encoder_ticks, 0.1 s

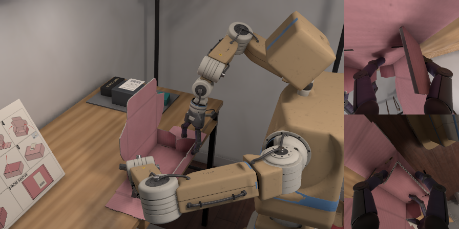R joints 116 10 -109 104 -65 10 48, 392 -78 59, 13 11 -99, -73 68 -2, 63, tips 0 -40 146, 0 39 147. L joints 85 41 -102 98 -20 -2 -23, 509 91 24, 39 -69 -60, 92 36 18, 75, tips 0 47 146, 0 -46 145. Torso joints 399. Base. Camera -17 1110 897, 33 -81 -49, -92 -39 3
3363,2157,812,3235,1314,2161,2598,63,0,-40,146,0,39,147,3013,2514,882,3159,1817,2029,1787,75,0,47,146,0,-46,145,399,0,0,2048

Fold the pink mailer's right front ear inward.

3350,2064,837,3170,1274,2161,2753,62,0,-40,146,0,39,147,3006,2510,875,3160,1822,2008,1773,75,0,45,146,0,-46,146,398,0,0,2048
